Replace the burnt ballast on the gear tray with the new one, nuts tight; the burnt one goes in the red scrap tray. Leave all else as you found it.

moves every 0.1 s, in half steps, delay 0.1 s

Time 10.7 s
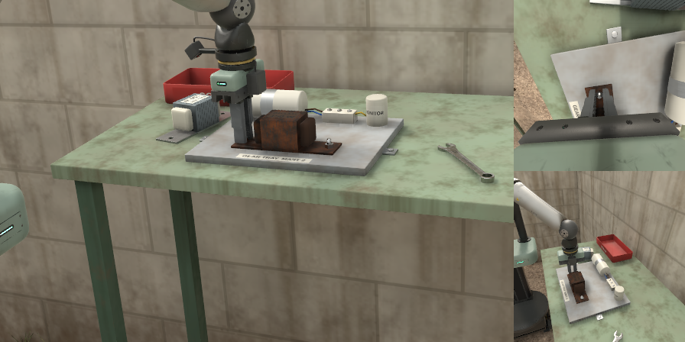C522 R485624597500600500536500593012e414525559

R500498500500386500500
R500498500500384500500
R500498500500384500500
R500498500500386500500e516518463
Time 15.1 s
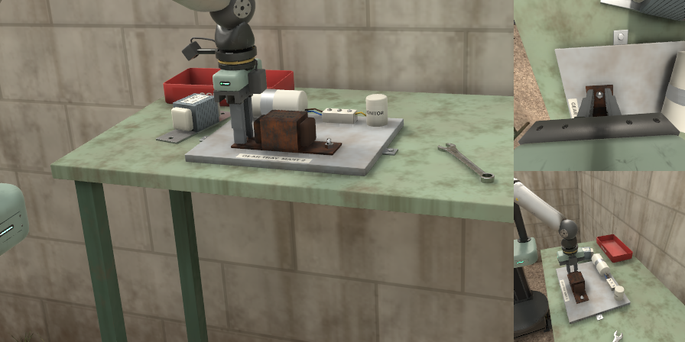C522 R485623597500600500546500589020e413525559

R500500500500612500500e491496524
R500500500500612500500
R500500500500612500500
R500498502500604500480
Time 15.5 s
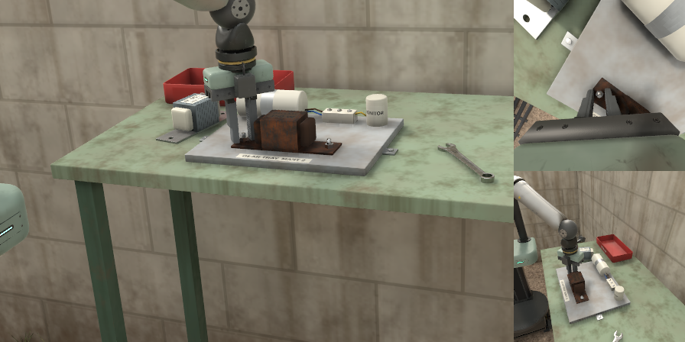C522 R485623597500600500598500522020e411524565

R500498500500564500500
R500500500500522500500
hold
R500500500500492500500
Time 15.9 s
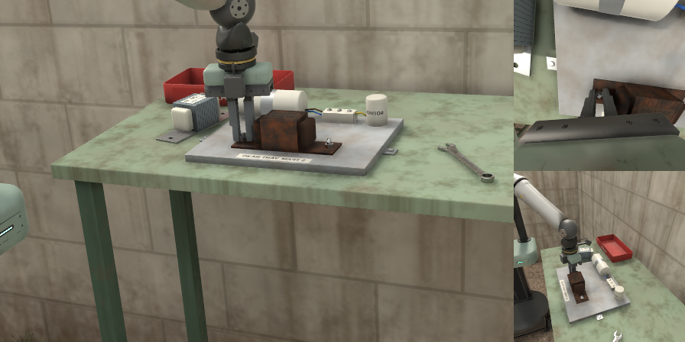C522 R485623597500600500598500482012e410523569

R500500500500450500500
R500500500500408500500
R500500500500390500500
R500500500500388500500
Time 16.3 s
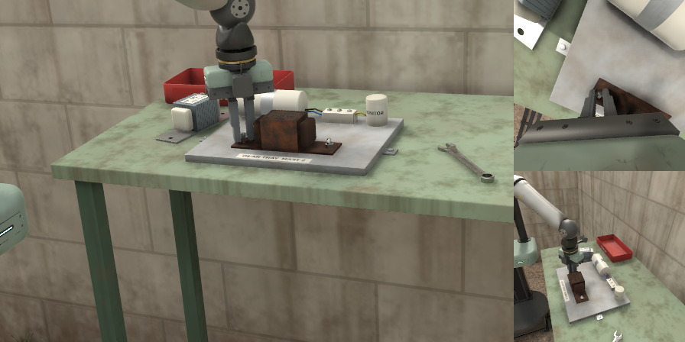C522 R485623597500600500595500530012e411523567

R500500500500388500500e514504465
R500500500500388500500
R500500500500388500500
R500500500500388500500
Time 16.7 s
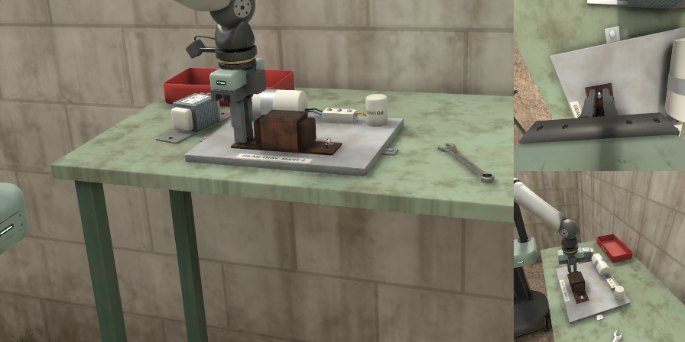C522 R485623597500600500539500592012e413524560

R498500500500388500500
R498500500500388500500
R498500500500386500500
R500500500500386500500e516518465
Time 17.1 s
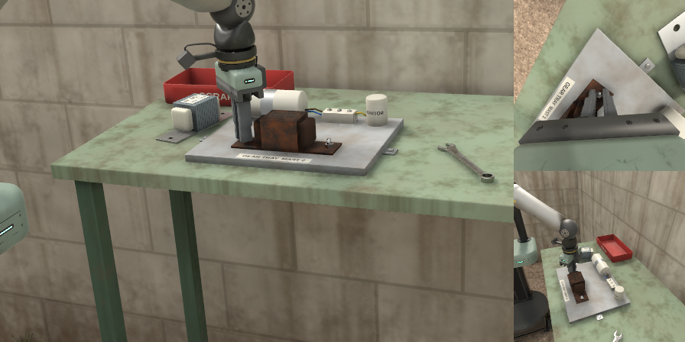C522 R485623597500600500454500589012e416526553

R500500500500388500500
R500500498500388500500
R500500498500388500500
R500500498500388500500
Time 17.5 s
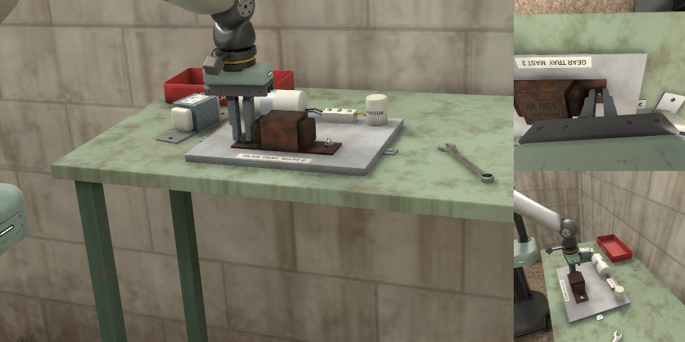C522 R485623597500600500402500522012e419530546

R500500498500388500500
R500500498500388500500e517526469
R500500498500386500500
R500500498500386500500
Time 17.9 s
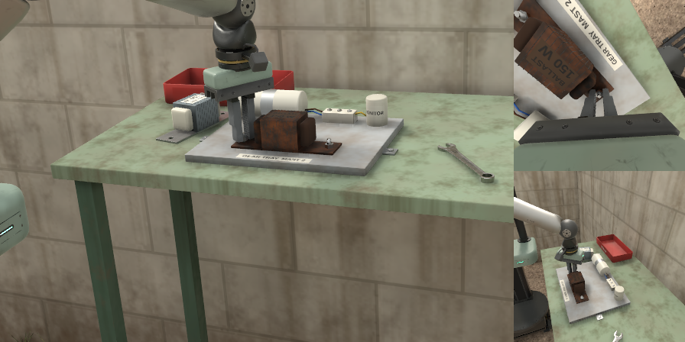C522 R485623597500600500420500440012e422535539

R500500498500388500500
R500500498500388500500e515530473
R500500500500388498500
R500500500500396498500
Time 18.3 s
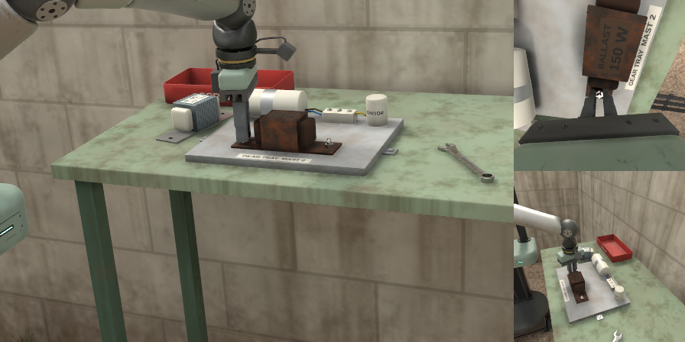C522 R485623597500600500495500400012e425541533

R500500500500436500500
R500500500500478500500
hold
hold
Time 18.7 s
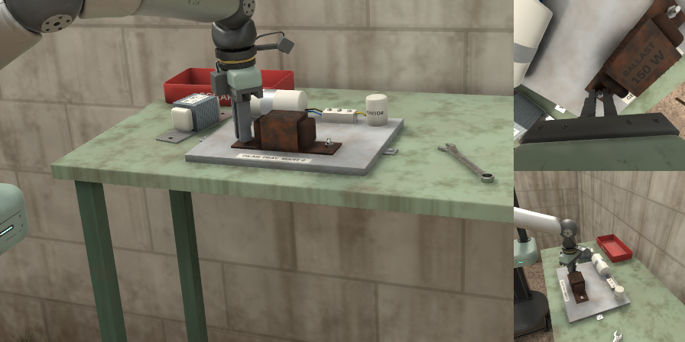C522 R485623597500600500534500406012e427544531

R500500498500500500510
R500500498500500500508
R500500500
hold
R500500500500526500500
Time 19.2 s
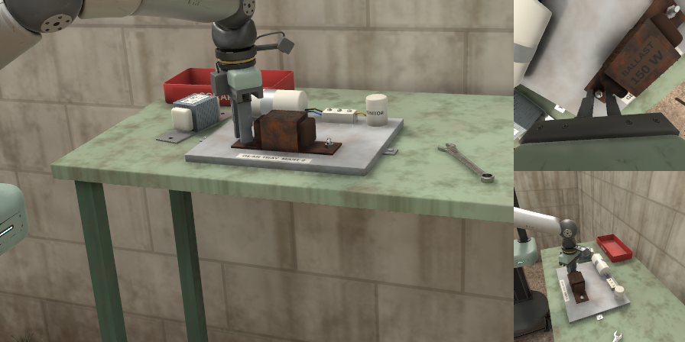C522 R485623597500600500534500406020e427544530

R500500500500572500500e493484512
R500500502500604500500
R500500500500612500500
R500500500500612500500
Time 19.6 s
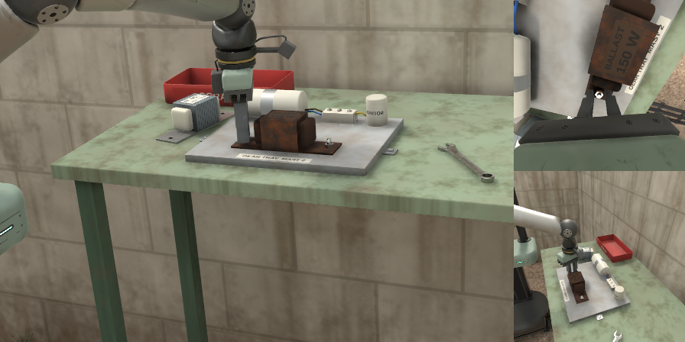C522 R485623597500600500487500401020e425541533

R500500500500612500500e487476525
R500500500500612500500
R500500500500612500500
R500498500500614500500
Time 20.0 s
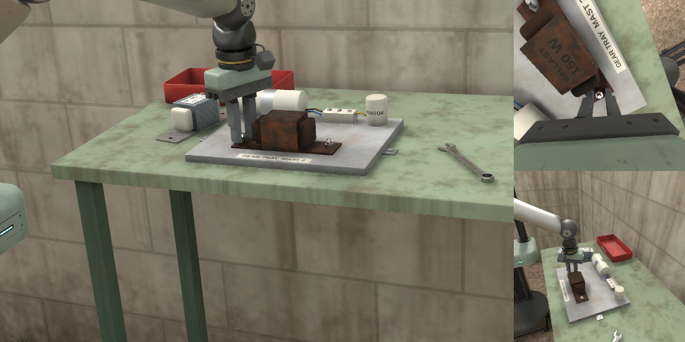C522 R485623597500600500416500446020e422535539

R500498500500614500500
R500500500500612500500e489484526
R500500502500612500500
R500500500500612500500
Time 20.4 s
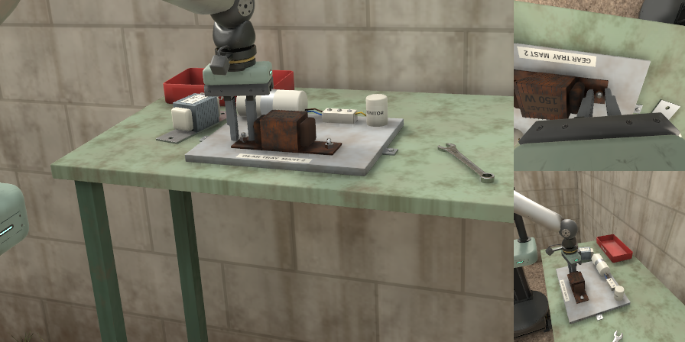C522 R485623597500600500405500530020e419530546

R500500500500612500500
R500500498500612500500
R500500500500612500500
R500500502502614500500
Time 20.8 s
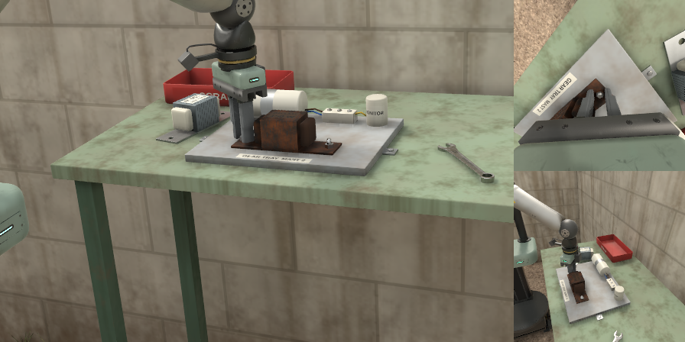C522 R485623597500600500461500592020e416526553

R500500500502614500500
R500500498500612500500
R500500500500612500500e491494524
R500500500500612500500
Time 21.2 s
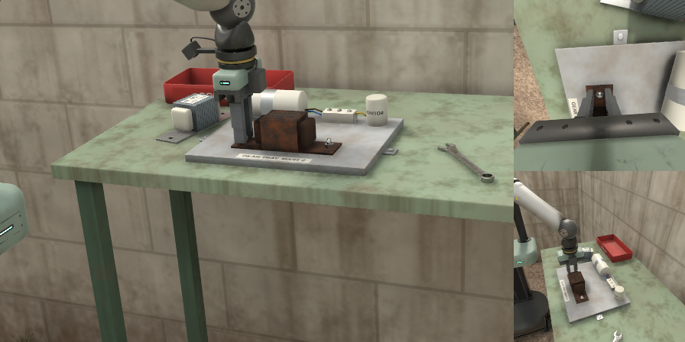C522 R485623597500600500546500589020e413524560

R500500498500612502500
R498500502500612500500
R500500500500612500500
R500498500500586500480
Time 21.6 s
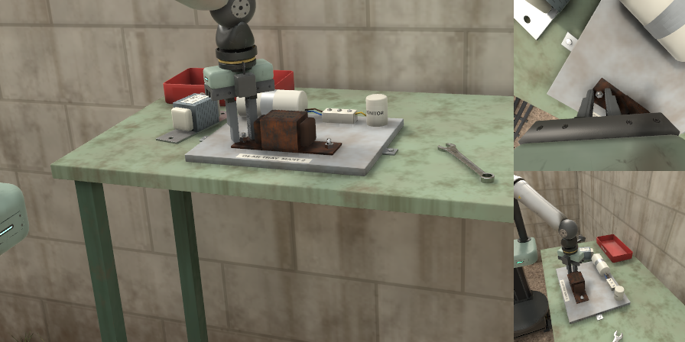C522 R485623597500600500598500522020e411523566

R500500500500540500500
hold
hold
R500500500500474500500
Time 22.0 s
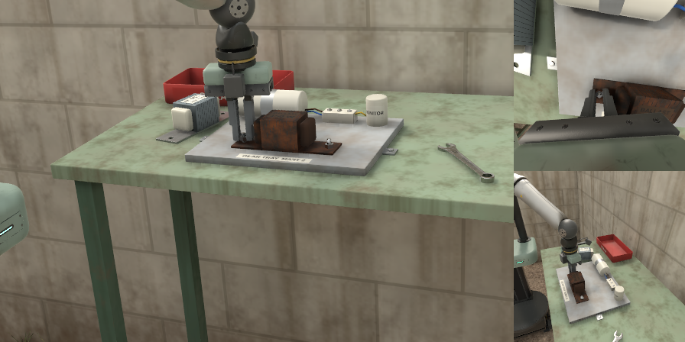C522 R485623597500600500598500482012e410523569

R500500500500428500500
R500500500500396500500
R500500500500388500500e512504466
R500500500500388500500
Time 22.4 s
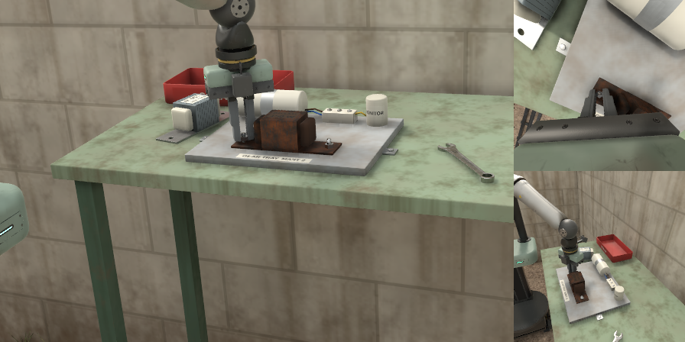C522 R485623597500600500596500530012e411523566

R500500500500388500500
R498500500500388500500
R498500500500386500500
R498500500500386500500
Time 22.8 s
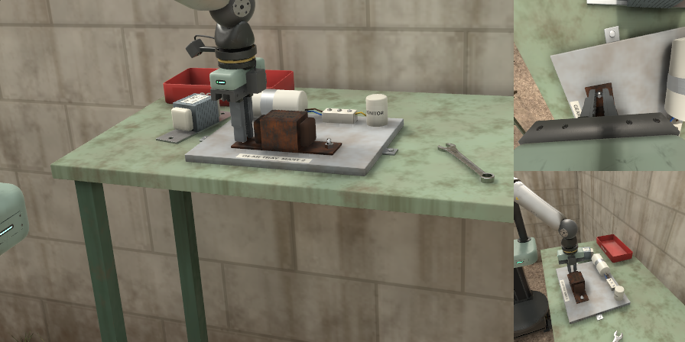C522 R485623597500600500539500592012e413524559

R498500500500388500500e516514467
R498500500500388500500
R498500500500388500500
R498500498498388500500
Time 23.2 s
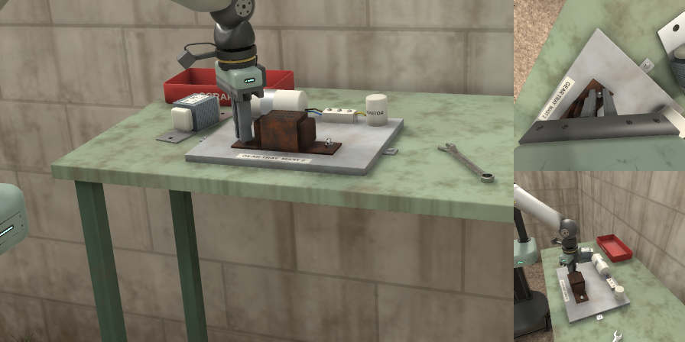C522 R485623597500600501454500589012e416527552

R498500498498386500500
R498500498500386500500
R498500498500388500500e518522465
R500500498498388500500
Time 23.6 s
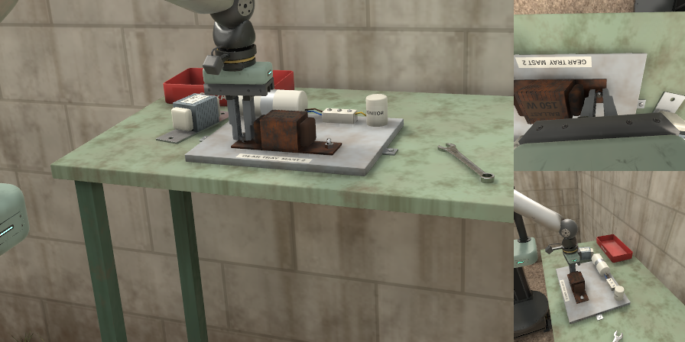C522 R485623597500600500402500522012e419530545

R500500498500388500500
R500500498500388500500
R500500498500388500500
R500500498500388500500e517530471
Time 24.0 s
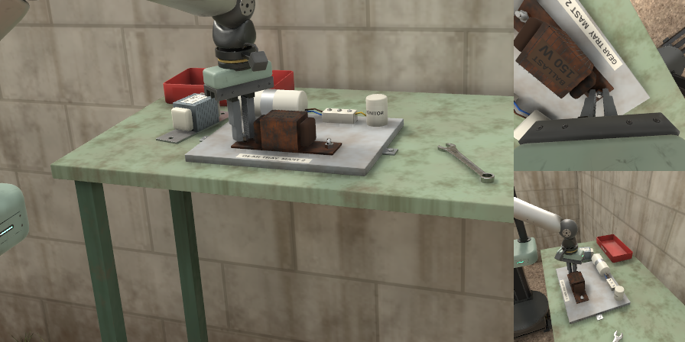C522 R485623597500600500420500440012e422535538

R500500498500386500500
R500500498500388500500
R500500498500388498500
R500500500500414500500
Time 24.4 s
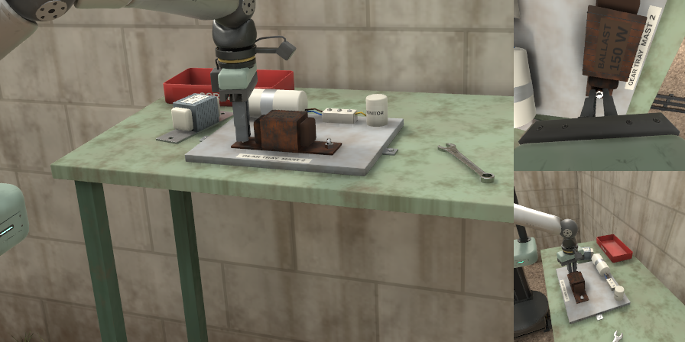C522 R485623597500600500495500400012e426541533

R500500500500460500500
R500500500500490500500
hold
hold
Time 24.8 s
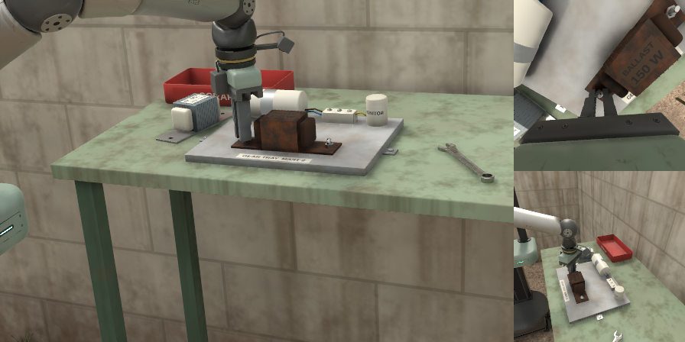C522 R485623597500600500534500406012e427544530

R500500500500500500510
R500500500500500500508
hold
hold
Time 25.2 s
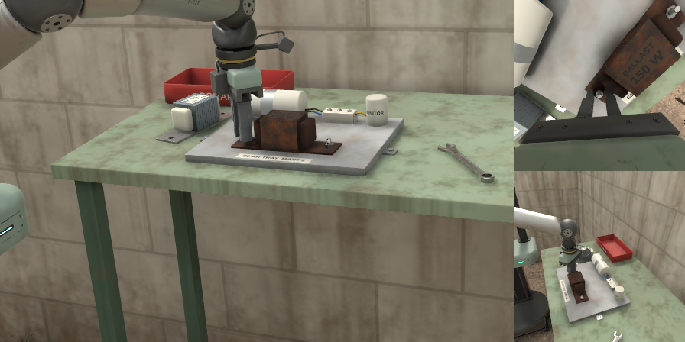C522 R485623597500600500534500406020e427544530

R500500500500526500500e500498502
R500500500500572500500
R500500500500604500500
R500500502500612500500
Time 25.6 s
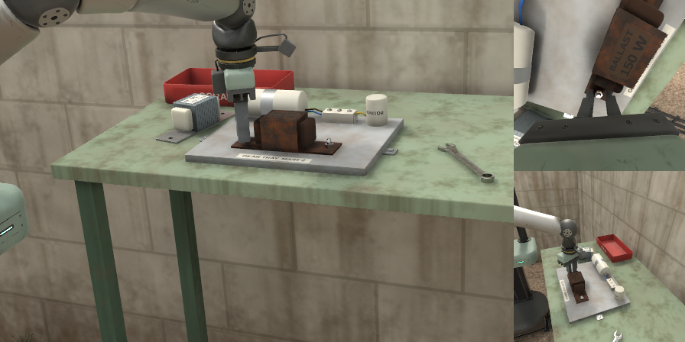C522 R485623597500600500498500400020e426542532

R500500500500612500500e487476523
R500500500500612500500
R500500500500612500500
R500500500500612500500
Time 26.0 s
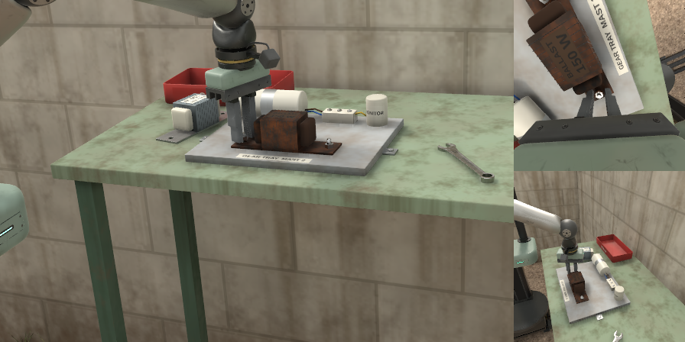C522 R485623597500600500422500437020e423536537

R500500500500614502500
R500498500500614502500
R500498500500612500500e487482525
R500500500500612500500
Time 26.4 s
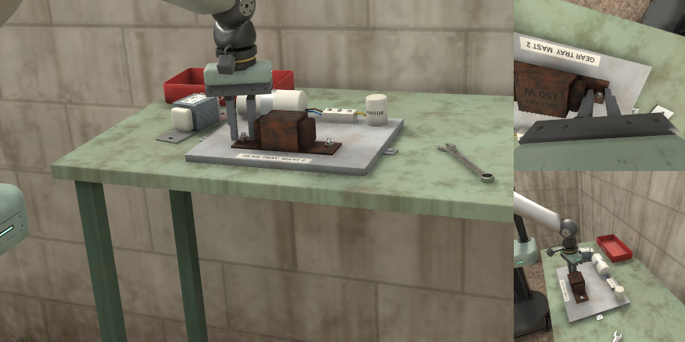C522 R485623597500600500402500519020e419531544

R500502500500612500500
R500500502500612500500
R500498500500612500500
R500500500500614500500
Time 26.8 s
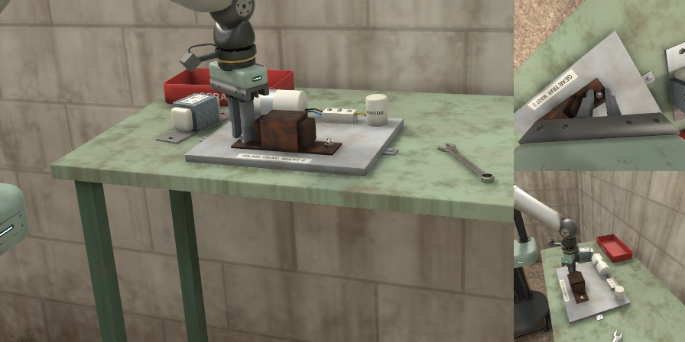C522 R485623597500600500451500587020e416527551

R500500500500614500500
R500500500500612502500e491492524
R500500500500612500500
R500500500500612500500
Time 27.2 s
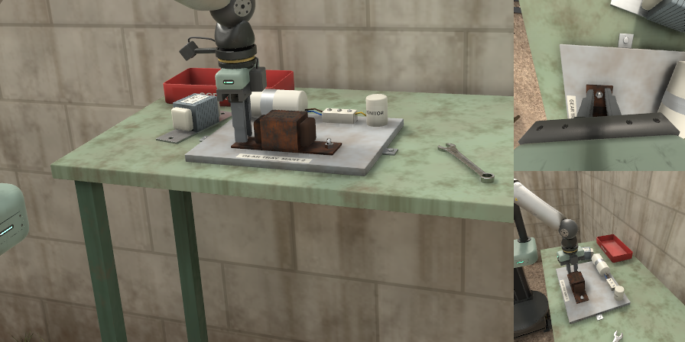C522 R485623597500600500536500593020e414525558

R500500500500612500500
R500500498500612500500
R500500500500612500500
R500500500500612500500
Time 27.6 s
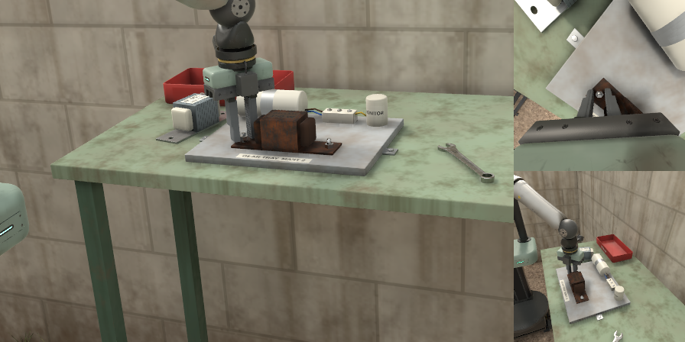C522 R485623597500600500595500532020e411523565

R500500500500586500480
R498498500500540500500
R500500500500510500500
hold
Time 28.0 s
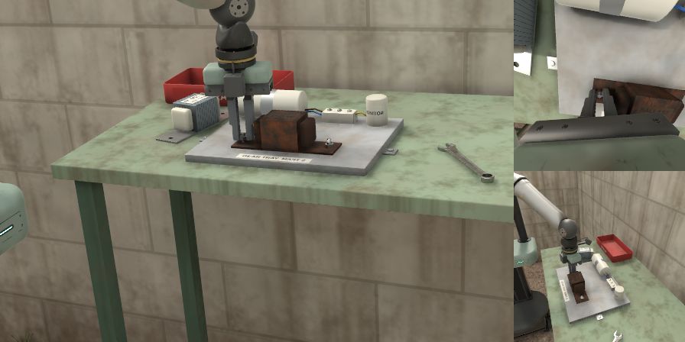C522 R485623597500600500598500482012e410523569

R500500500500472500500
R500500500500426500500e509502474
R500500500500398500500
R500500500500390500500
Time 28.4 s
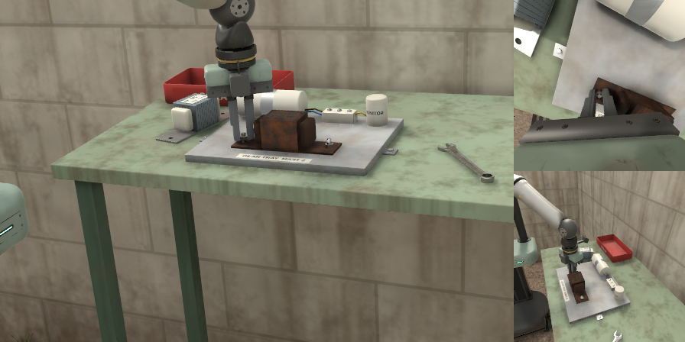C522 R485623597500600500598500519012e410523567

R500500500500388500500
R500500500500386500500
R498500500500386500500
R498500500500388500500
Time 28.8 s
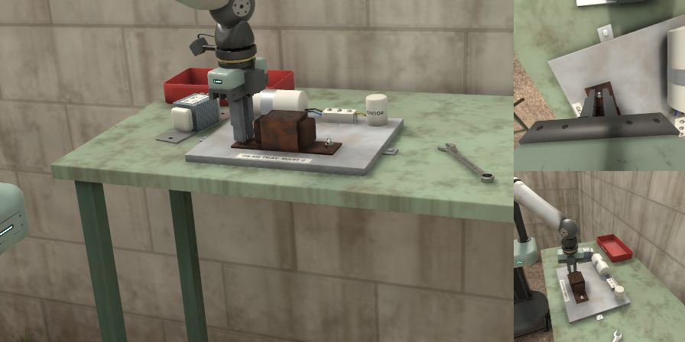C522 R485623597500600500548500588012e413524561

R498500500500388500500e514512467
R498500500500386500500
R498500500500388502500
R498500500498388500500
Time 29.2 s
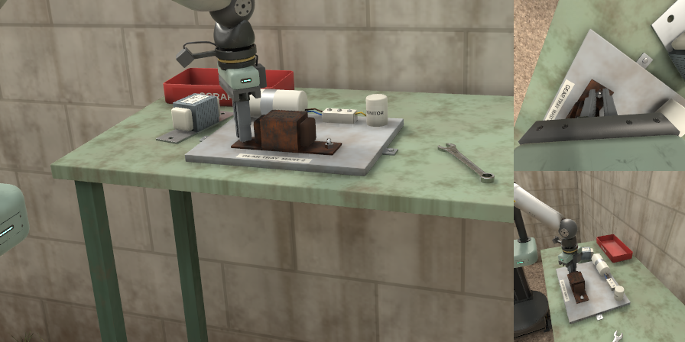C522 R486623597500600500464500593012e415526553

R498500498500386500500
R498500498500388500500
R498500498500388500500e518520465
R498500498498388500500
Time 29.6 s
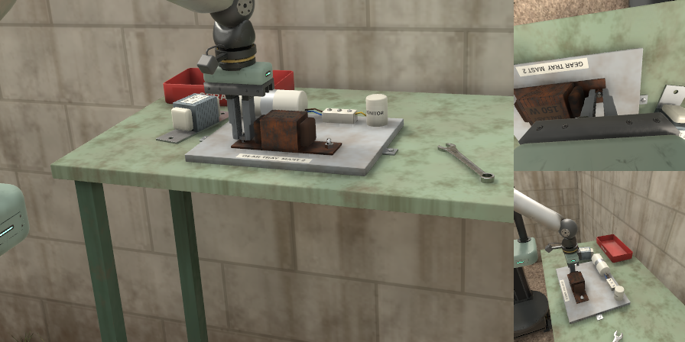C522 R485623597501600500405500533012e418529547

R500500498498388500500
R500500498500388500500
R500500498500388500500
R500500498500388500500e517528469
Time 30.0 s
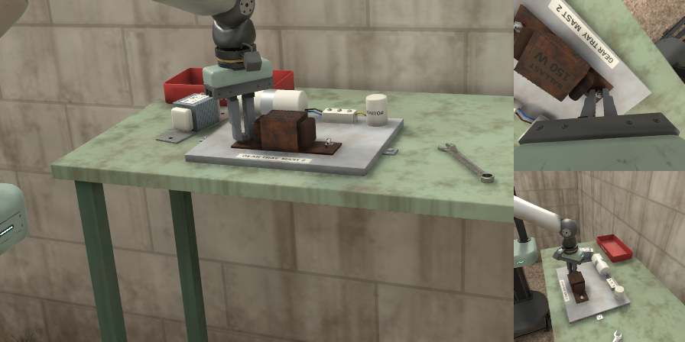C522 R485623597500600500414500449012e421534540

R500500498500388500500
R500500498500388500500
R500500498500386500500
R500500498500386500500e515532475
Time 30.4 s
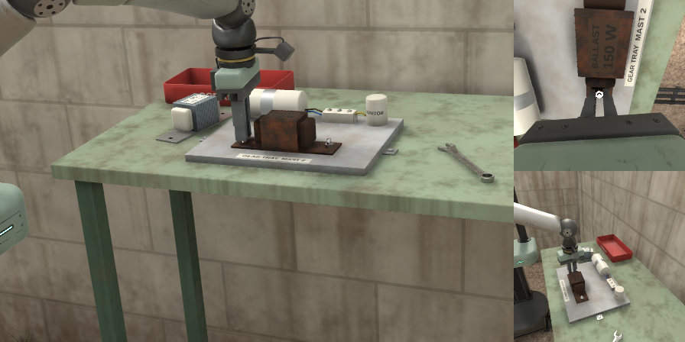C522 R485623597500600500484500401012e425540534

R500500500500414500500
R500500500500460500500
hold
hold
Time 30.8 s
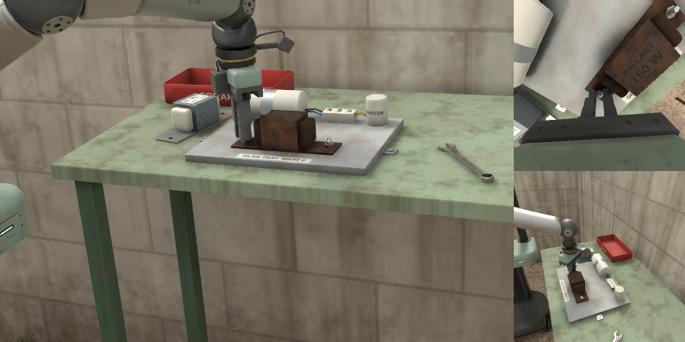C522 R485622597500600500534500406012e427544530

R500500500500500500510
R500500500500500500508
hold
R500500500
